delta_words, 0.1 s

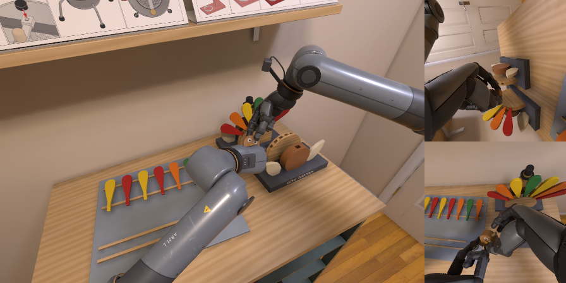R 103 366 460, -44 73 -53, -9 54 83, 37, tips 17 20 124, 26 73 125, 6 74 125, -13 40 66. L 75 415 417, -3 55 84, -100 -5 0, 3, tips 17 -32 123, 25 -58 124, 6 -45 63, -14 -42 57. Camera 592, -3 64 77, 100 5 0

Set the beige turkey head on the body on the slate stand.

R left 6 down 7 near 6 tipaway 0 close 9t500504500i499494500m500495500r500500500 L left 1 tipaway 0 close 3t504485496i499514495m500500500r500500500
